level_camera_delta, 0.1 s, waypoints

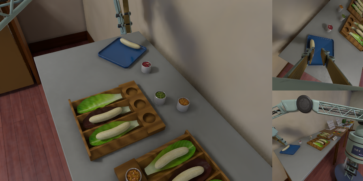R -33 579 988, 19 88 -43, -57 -26 -78, 33. Base. Camera 689, 3 73 69, 100 -4 0

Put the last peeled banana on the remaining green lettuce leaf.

R502512516502496500500 B500500500
